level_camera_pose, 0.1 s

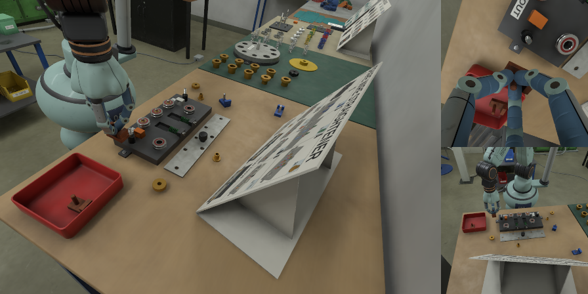R -191 320 379, 0 100 2, 90 1 -43, 2, tips 0 -10 147, 6 4 146, -8 5 147. Base. Camera 423, 8 68 73, 99 -12 0
R452580345500600502590501457002t500500500i500500500m500500500 B500500500

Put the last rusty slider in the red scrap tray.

R445580334499600501591501458000t500512494i486492491m517488488
